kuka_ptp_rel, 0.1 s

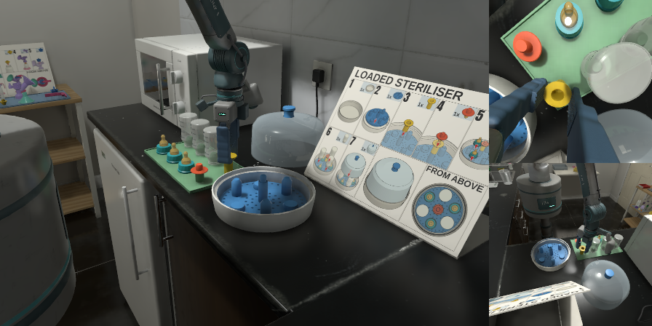R joints -7 62 85 0 33 68, 643 72 52, 0 0 -100, 87 49 -1, 40. Torso joints 414. Camera -10 -641 458, 64 65 -41, 71 -70 -1

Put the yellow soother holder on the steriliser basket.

PTP_REL {A1 0.01, A2 -1.69, A3 1.02, A4 0.00, A5 0.64, A6 -0.02}
GRIP(32.9)
